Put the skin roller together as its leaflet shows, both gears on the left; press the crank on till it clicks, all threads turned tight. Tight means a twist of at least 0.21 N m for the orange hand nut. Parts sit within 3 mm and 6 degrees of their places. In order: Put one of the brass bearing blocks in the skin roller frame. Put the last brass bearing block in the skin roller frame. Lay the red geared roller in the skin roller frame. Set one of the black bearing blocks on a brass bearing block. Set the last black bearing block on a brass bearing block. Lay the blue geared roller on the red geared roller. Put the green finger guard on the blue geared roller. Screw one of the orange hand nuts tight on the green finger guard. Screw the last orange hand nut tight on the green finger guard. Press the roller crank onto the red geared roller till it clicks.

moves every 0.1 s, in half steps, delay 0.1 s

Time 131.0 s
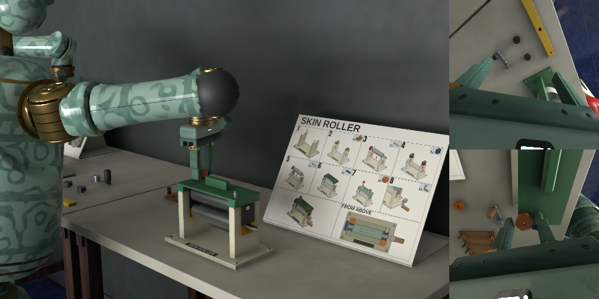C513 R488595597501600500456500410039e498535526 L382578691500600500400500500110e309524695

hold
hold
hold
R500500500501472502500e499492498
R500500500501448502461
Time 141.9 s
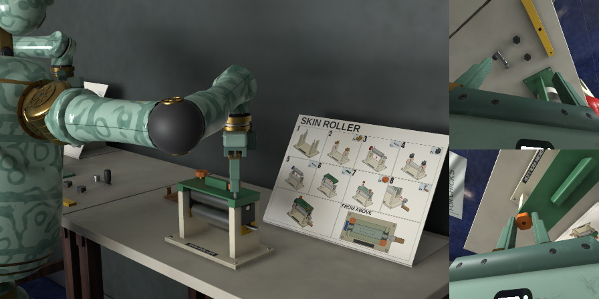C513 R507591557500600500500500600028e482543489 L382578691500600500400500500110e309524695

hold
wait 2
R499502498
R499506498
R500508500
R500508500
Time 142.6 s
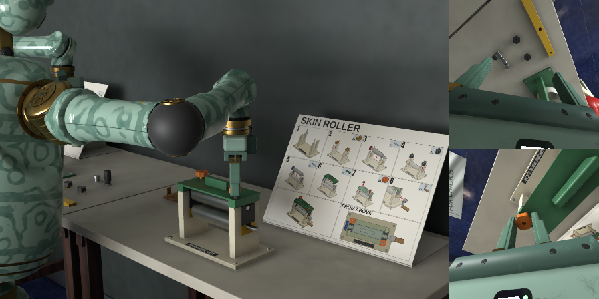C513 R507593557500600500499500600028e482543489 L382578691500600500400500500110e309524695

R499506498
R499504498500508500500
R499504498500548500500
R497504500500590500500
R497504500500610500500
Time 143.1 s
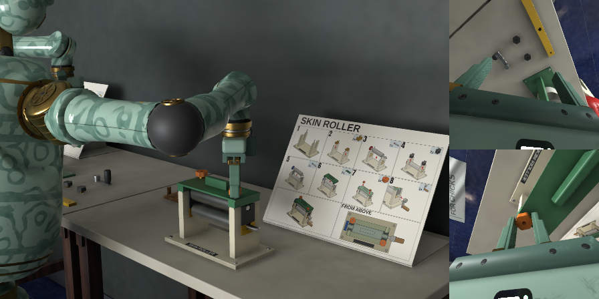C513 R507594557500600501514499599028e482544489 L382578691500600500400500500110e309524695

R499504498500614500500
R499504498500616500500
R499504498500616500500
R499504498500616500500
R499504498500614500500
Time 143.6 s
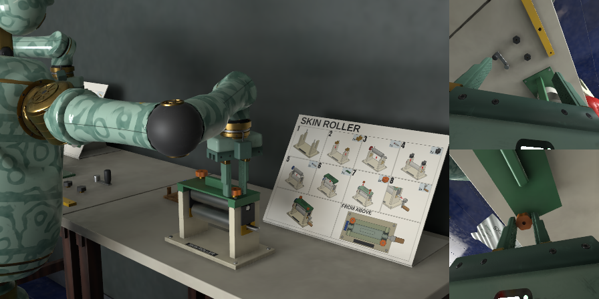C513 R507594557500600501592500539028e482544489 L382578691500600500400500500110e309524695

R499504498500616500500
R499504498498616501500
R499504498498614501500
R499504498500614500500
R499504498500616500500
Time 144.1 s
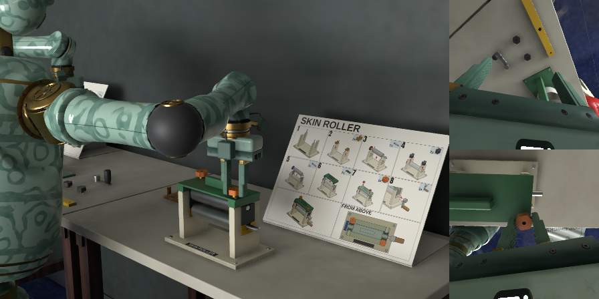C513 R507594557500600501580500440028e482544489 L382578691500600500400500500110e309524695

R499504498498618501500
R499504498498616501500
R499504498500616500500
R499504498500616500500
R499504498498616501500
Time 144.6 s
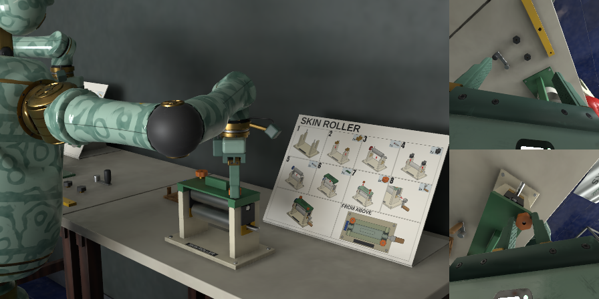C513 R507594556501600501487501401028e482544489 L382578691500600500400500500110e309524695

R499502498498616501500
R499502498500616500500
R499502498500616500500
R499502498498614501500
R499502498500616500500
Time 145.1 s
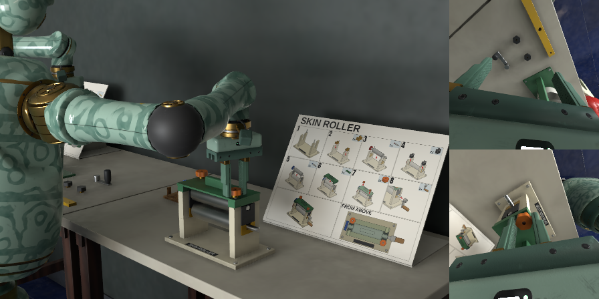C513 R507594556501600500407501463028e482544489 L382578691500600500400500500110e309524695

R499502498500608500500
R499502498501568502500
R499502498501526502511
hold
hold
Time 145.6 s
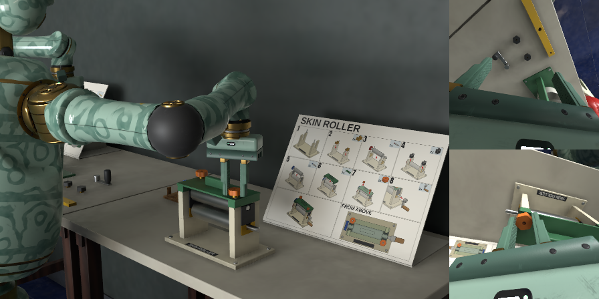C513 R507594556500600500406500533032e482544489 L382578691500600500400500500110e309524695

hold
R499500498500494500500
R500500500500452500500
R500500500500408500500
R498498501500386500500
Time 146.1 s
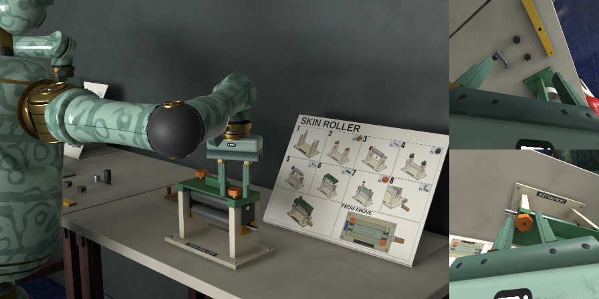C513 R507594556500600500402500520039e482544489 L382578691500600500400500500110e309524695

R498498501500382500500
R499500498500382500500
R499498498502382499500
R499498498502382499500
R500500500500382500500
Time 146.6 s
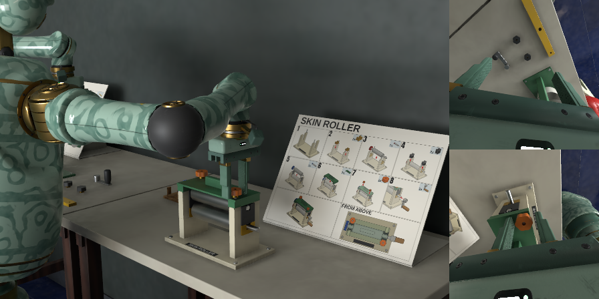C513 R507594556500600500435500424039e482544489 L382578691500600500400500500110e309524695

R500500500500382500500
R500500500500382500500
R499498498500384500500
R499498498500382500500
R500500500500382500500
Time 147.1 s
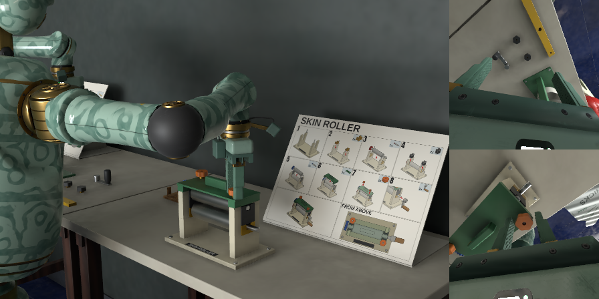C513 R507594556500600500538500408039e482544489 L382578691500600500400500500110e309524695

R500500500501382502500
R500500500501382502500
R500498500502384499500
R499498498502384499500
R499500498500382500500
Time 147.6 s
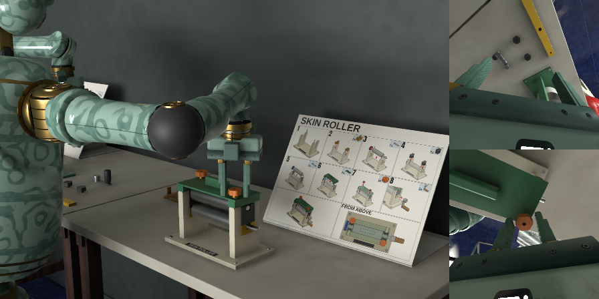C513 R507594556501600500600499491039e482545489 L382578691500600500400500500110e309524695

R500500500500382500500
R500500500500382500500
R499498498500382500500
R499498498500384500500e500494500
R499500498500382500500
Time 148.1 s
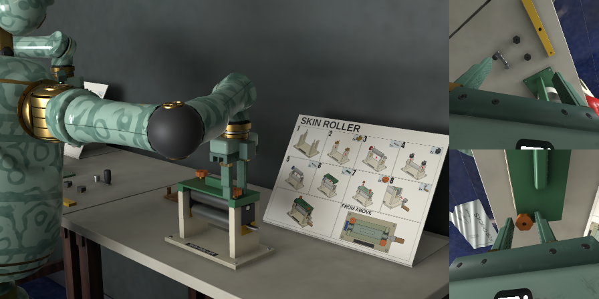C513 R507594556501600500554499584039e482545489 L382578691500600500400500500110e309524695

R500500500500390500500
R500500500500430500500
R500498500500474500500
hold
hold
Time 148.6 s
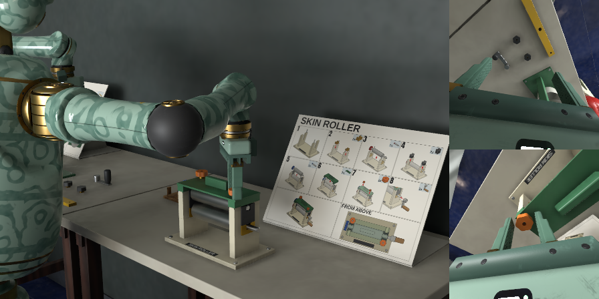C513 R507594556501600500482500598039e482544489 L382578691500600500400500500110e309524695

hold
hold
R498500501
R497502502
hold
R498500501
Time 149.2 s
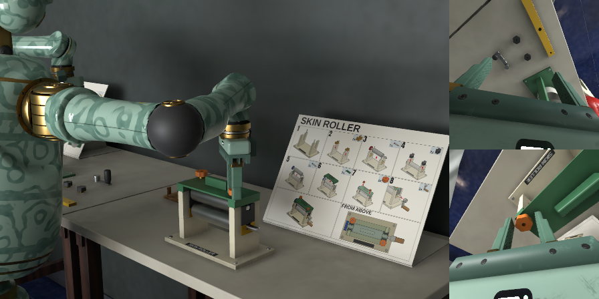C513 R507594557501600500482500598039e482544489 L382578691500600500400500500110e309524695

hold
hold
R502498499
R503496498500500500461
hold
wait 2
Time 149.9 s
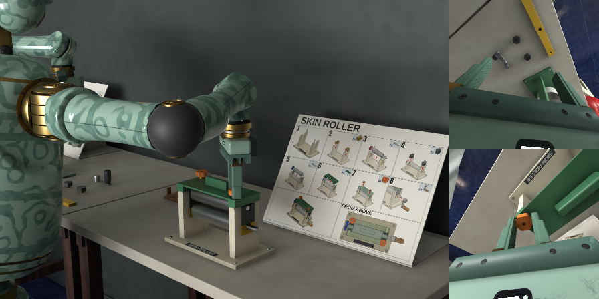C513 R507594556500600500482500598028e482544489 L382578691500600500400500500110e309524695

R500498500500508500500
R500498500500548500500
R500498500500592500500
R500498500500614500500
R500498500500618500500
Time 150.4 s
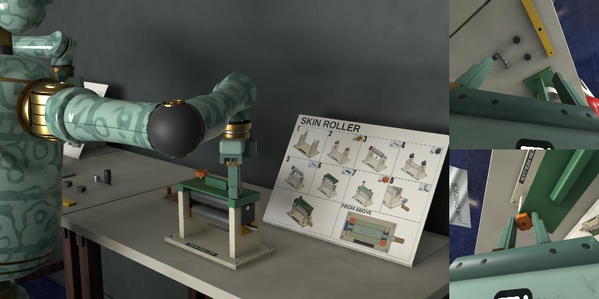C513 R507594556500600500527500596028e482544489 L382578691500600500400500500110e309524695

R500498500498618501500
R500498500498618501500
R500498500500618500500
R500498500500620500500
R500498500498620501500
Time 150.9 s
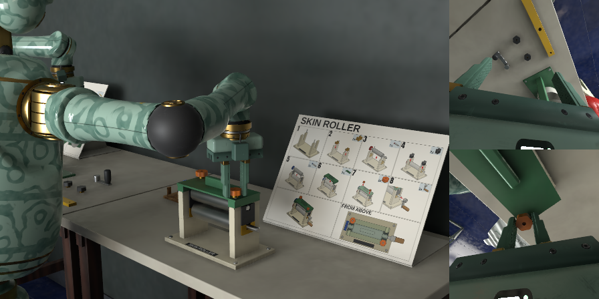C513 R507594556500600500598499521028e482544489 L382578691500600500400500500110e309524695

R500498500500618500500
R500498500500616500500
R500498500500618500500
R500498500500618500500
R500498500500618500500
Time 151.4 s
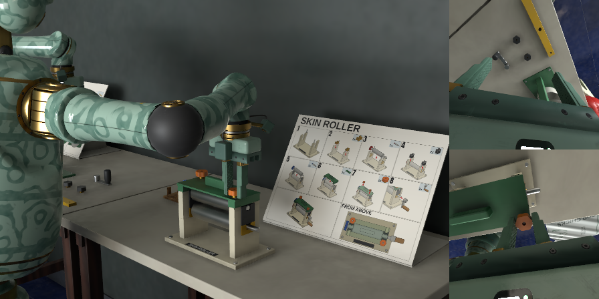C513 R507594556501600500563500422028e482544489 L382578691500600500400500500110e309524695

R500498500500618500500
R500498500500618500500
R500498500500618500500
R500498500500618500500
R500498500500618500500
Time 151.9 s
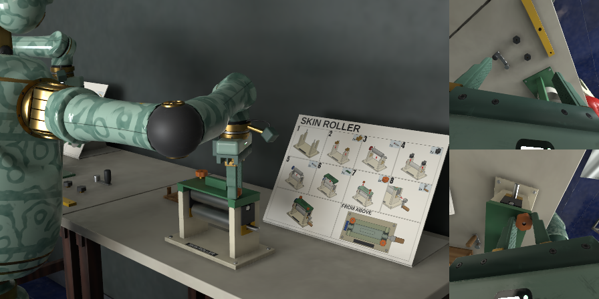C513 R507594556501600500461501408028e482544489 L382578691500600500400500500110e309524695

R500498500500618500500
R500498500500618500500
R500498500500618500500
R500498500500616500500
R500498500500610500500
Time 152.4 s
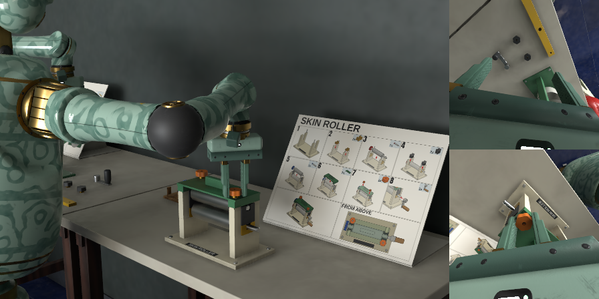C513 R507594556501600500400501493028e482544489 L382578691500600500400500500110e309524695

R500498500500570500500
R500498500500526500511
hold
hold
hold
R499498498500492500500
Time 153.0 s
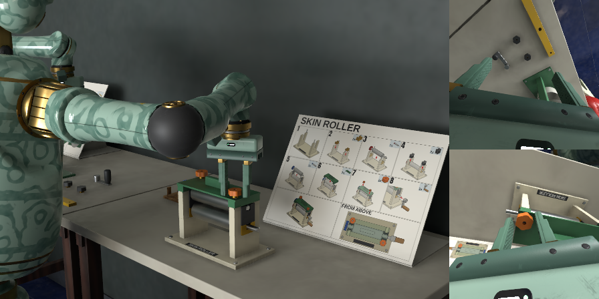C513 R508594556501600500406501534039e482544489 L382578691500600500400500500110e309524695

R499498498500452500500
R499500498500408500500
R499500498500386500500
R500498500500382500500
R498498501500382500500
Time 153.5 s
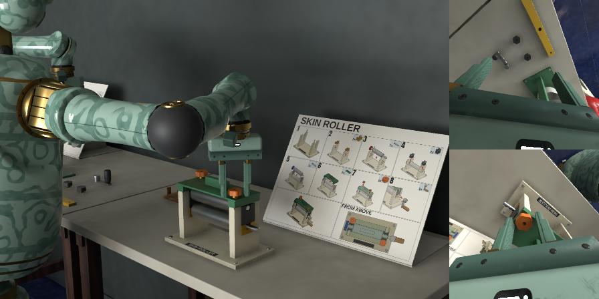C513 R507594556501600500402501479039e482544489 L382578691500600500400500500110e309524695

R498500501500382500500
R499500498500382500500
R499498498500382500500
R500498500500382500500
R500500500500384500500
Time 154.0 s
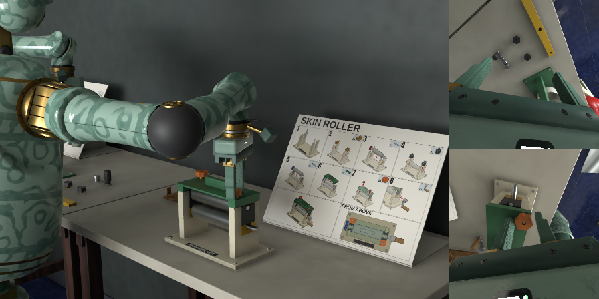C513 R507594556501600500474500403039e482544489 L382578691500600500400500500110e309524695

R500500500500384500500
R499500498502382499500
R499498498503380500500
R499498498500382500500
R500500500500382500500
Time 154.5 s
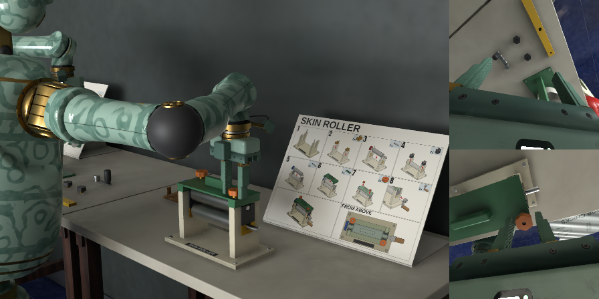C513 R507594556501600500574500432039e482544489 L382578691500600500400500500110e309524695

R500500500500382500500
R500498500500382500500
R499498498500384500500
R499500498500384500500
R500500500500382500500
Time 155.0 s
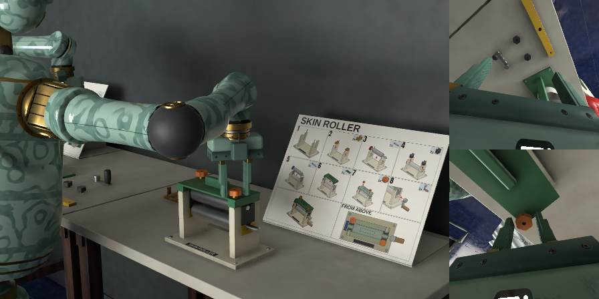C513 R507594556501600500594500534039e482545489 L382578691500600500400500500110e309524695

R500500500500382500500
R500498500500382500500
R499498498500382500500
R499498498500390500500
R500500500500430500500
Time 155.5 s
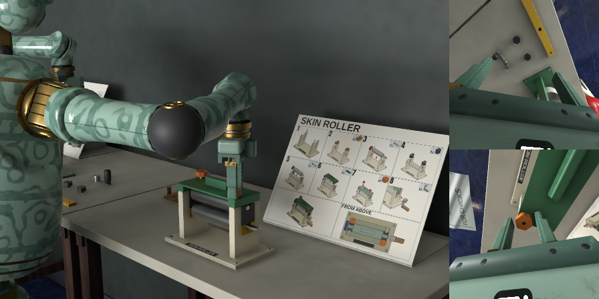C513 R507594556501600500514500599039e482545489 L382578691500600500400500500110e309524695

R500500500500474500500
hold
hold
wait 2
R500498497
hold
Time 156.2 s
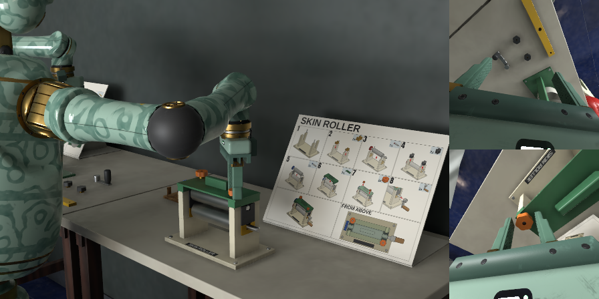C513 R507594556501600500483501598039e482545489 L382578691500600500400500500110e309524695

hold
hold
hold
R497500500500500500461
hold
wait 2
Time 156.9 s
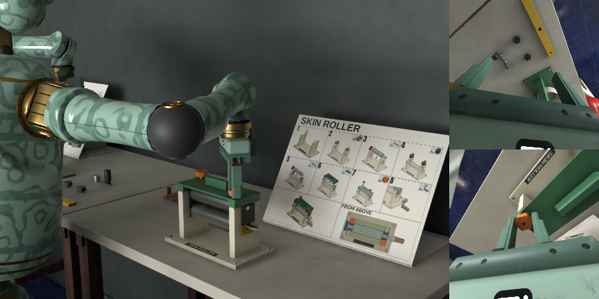C513 R507594556501600500483500598028e482545489 L382578691500600500400500500110e309524695

R499498498500508500500
R499498498500548500500
R499498498500592500500
R499498498498614501500
R499498498498618501500
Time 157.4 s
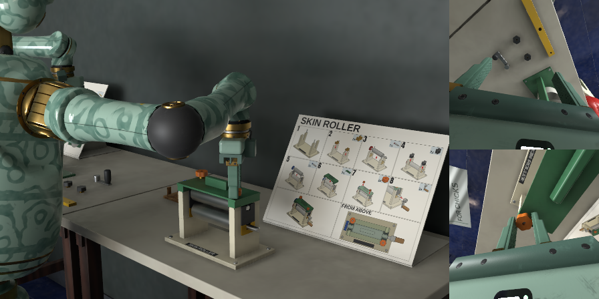C513 R507594556501600500527500596028e482545489 L382578691500600500400500500110e309524695

R499498498500620500500
R499498498500620500500
R499498498498618501500
R499498498498618501500
R499498498500618500500
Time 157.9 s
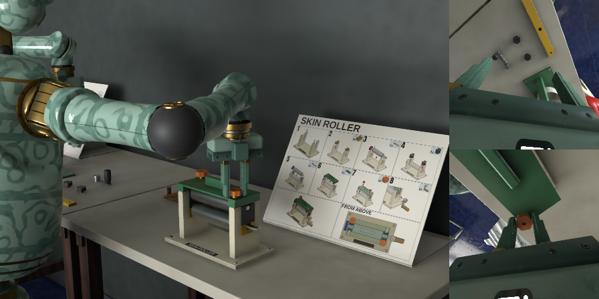C513 R507594556501600500598499521028e482545489 L382578691500600500400500500110e309524695

R498498497498618501500
R498498497498618501500
R498498497500618500500
R499498498501620502500
R499498498500618503500
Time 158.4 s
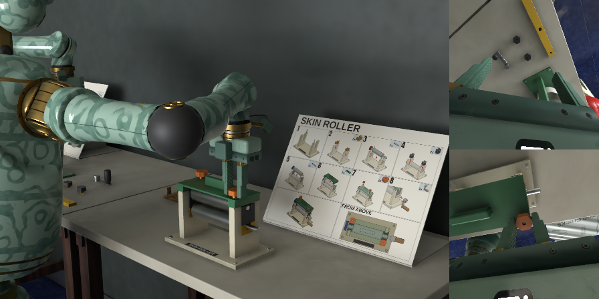C513 R508594556501600500563500423028e482545489 L382578691500600500400500500110e309524695

R499498498500618503500
R499498498500620500500
R499498498500618500500
R499498498500618500500
R499498498500616500500
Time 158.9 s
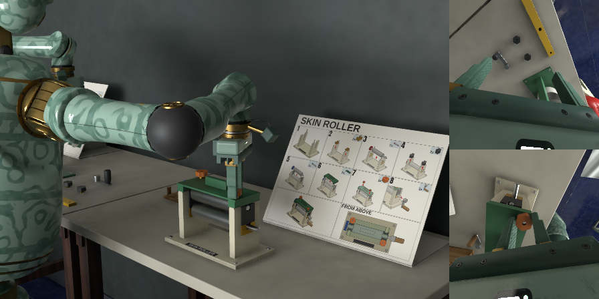C513 R508594556501600500460501408028e482545489 L382578691500600500400500500110e309524695

R499498498498618501500
R499498498498618501500
R499498498500618500500
R499498498501618502500
R499498498500610503500
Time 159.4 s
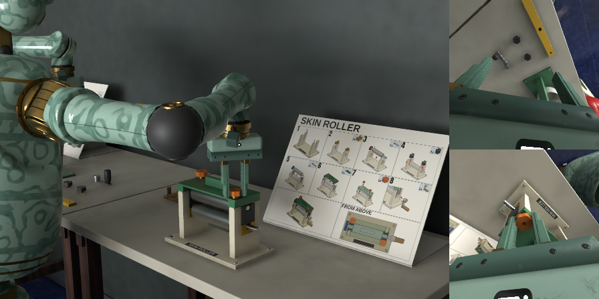C513 R507594556502600500400502493028e482545489 L382578691500600500400500500110e309524695

R499498498498568501500
R499498498500526500511
hold
hold
hold
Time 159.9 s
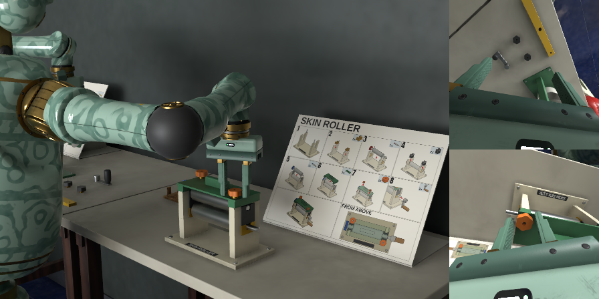C513 R507594556502600500406501534039e482545489 L382578691500600500400500500110e309524695

R500498500500492500500
R500498500500450500500
R500500500500408500500
R498500501500386500500
R497500500500382500500
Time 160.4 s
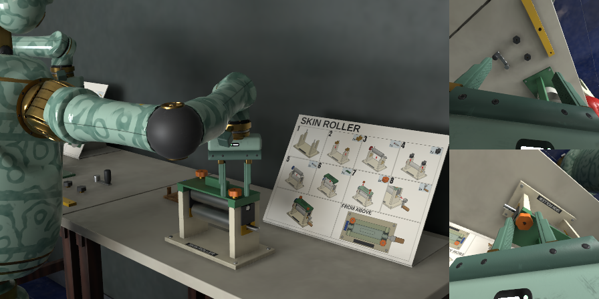C513 R507594556501600500401501490039e482545489 L382578691500600500400500500110e309524695

R499500498500382500500
R499498498500382500500
R500498500500380500500
R500500500502382499500
R500500500502382499500
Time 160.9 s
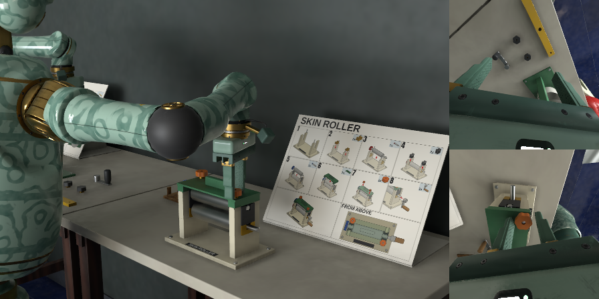C513 R507594556501600500463500407039e482545489 L382578691500600500400500500110e309524695

R499498498500382500500
R500498500500382500500
R500500500502382499500
R500500500502382499500
R499498498500382500500
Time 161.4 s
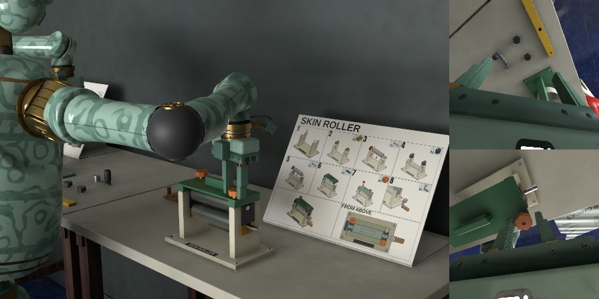C513 R507594556501600500566500425039e482545489 L382578691500600500400500500110e309524695

R499498498500382500500
R500500500500382500500
R500500500500382500500
R500500500500382500500
R497498500501382502500
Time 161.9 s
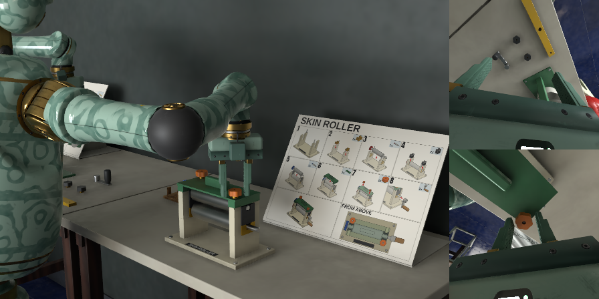C513 R508594556501600499597500524039e482545489 L382578691500600500400500500110e309524695

R497498500501382502500
R500498500502382499500
R500500500502382499500
R499500498500382500500
R499500498500390500500
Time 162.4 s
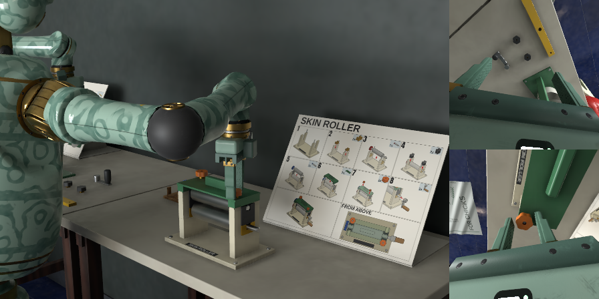C513 R507594556501600500524500597039e482545489 L382578691500600500400500500110e309524695

R500498500500432500500
R500498500500474500500
hold
hold
R499500498500502500461
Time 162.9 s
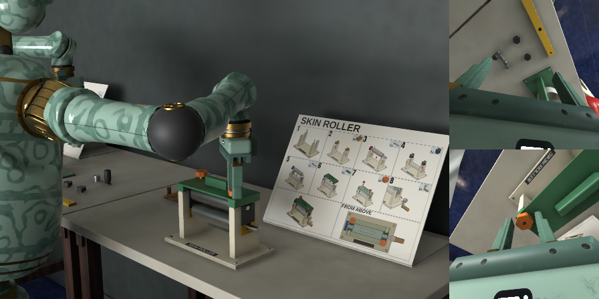C513 R507593556501600500482501598039e482545489 L382578691500600500400500500110e309524695

R500500500500510500500
R500500500500548500500
R500500500500592500500
R499500498500614500500
R499500498500618500500
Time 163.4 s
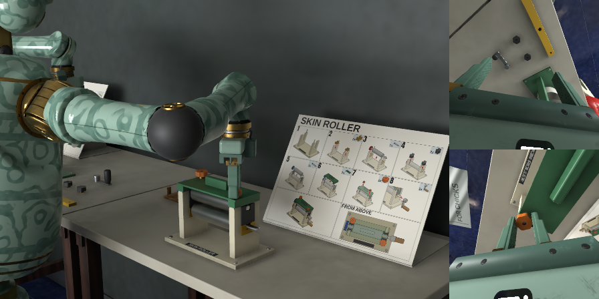C513 R507594556501600500527500596028e482545489 L382578691500600500400500500110e309524695

R499500498498618501500
R499500498498618501500
R499500498498618501500
R499500498498620501500
R498500497500618503500
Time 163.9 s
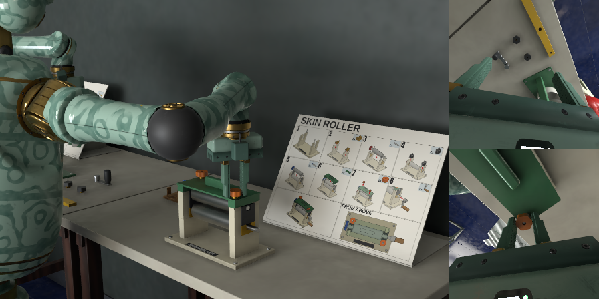C513 R507594556501600500598499521028e482545489 L382578691500600500400500500110e309524695

R498500497500618503500
R498500497500620503500
R498500497500618503500
R498500497500618503500
R496500498500620503500
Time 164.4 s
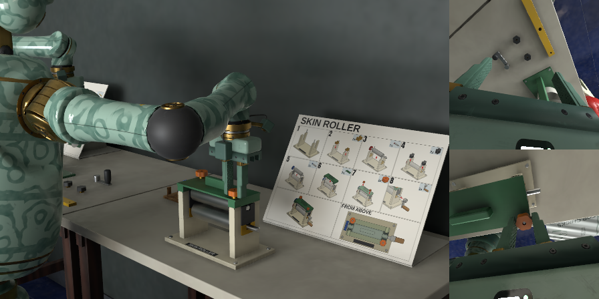C513 R508594556502600501564499423028e482545489 L382578691500600500400500500110e309524695

R496500498500618503500
R496500498500618503500
R496500498500618503500
R497500500500620503500
R497500500500618503500
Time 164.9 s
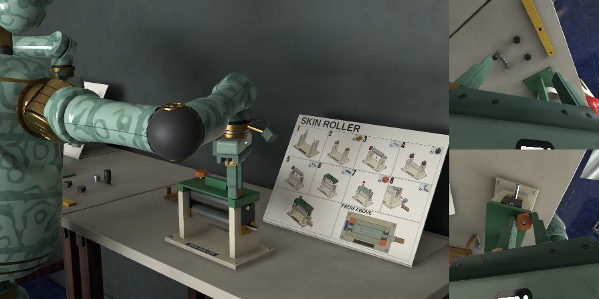C513 R508594556502600500461501408028e482545489 L382578691500600500400500500110e309524695

R497500500501618502500
R497500500501618502500
R497500500501620502500
R497500500500618503500
R497500500500610503500
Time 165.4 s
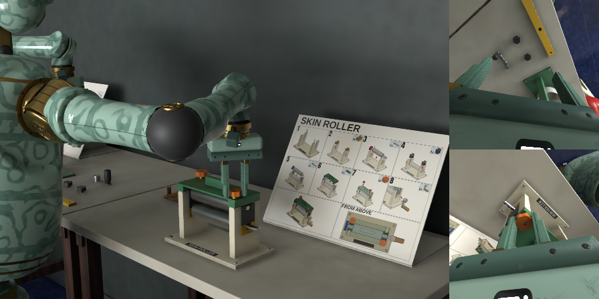C513 R507594556502600500400502492028e482545489 L382578691500600500400500500110e309524695

R497500500501570502500
R498500501501526502511
hold
hold
hold
R499500498500492500500
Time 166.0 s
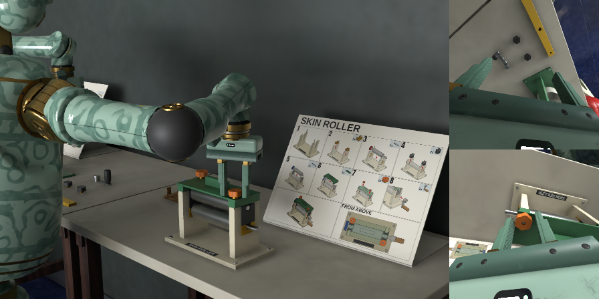C513 R507594556501600500406501534039e482546489 L382578691500600500400500500110e309524695

R499500498500452500500
R499498498500408500500
R500498500500386500500
R500500500502382499500
R500500500502382499500
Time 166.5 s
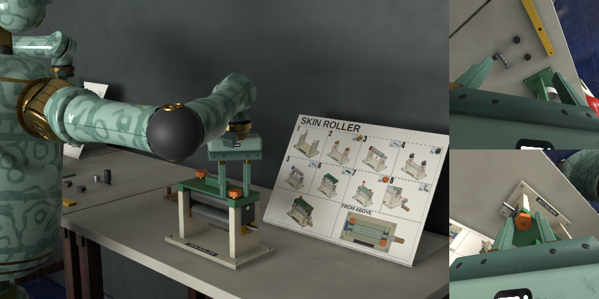C513 R507594556500600500402500479039e482546489 L382578691500600500400500500110e309524695

R499498498502382499500
R500498500502382499500
R500500500502382499500
R500500500499382498500
R499498498499382498500
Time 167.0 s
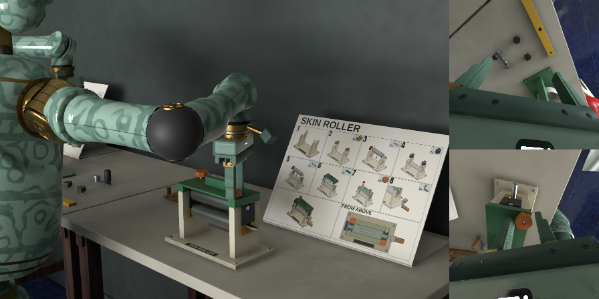C513 R507594556500600501474501404039e482545489 L382578691500600500400500500110e309524695

R500498500502382499500
R499500498503382500500
R499500498502382499500
R500498500500382500500
R500498500500382500500
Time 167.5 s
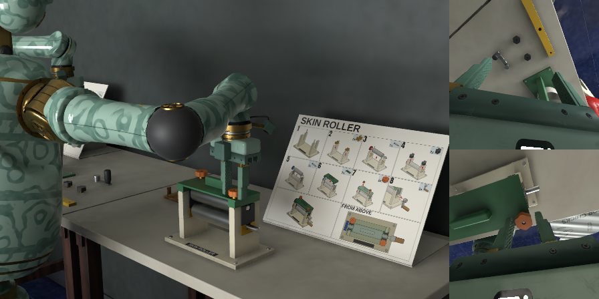C513 R507594556500600500574500432039e482545489 L382578691500600500400500500110e309524695

R500500500502382499500
R499500498502382499500
R500498500502382499500
R500498500500382500500
R500500500500382500500
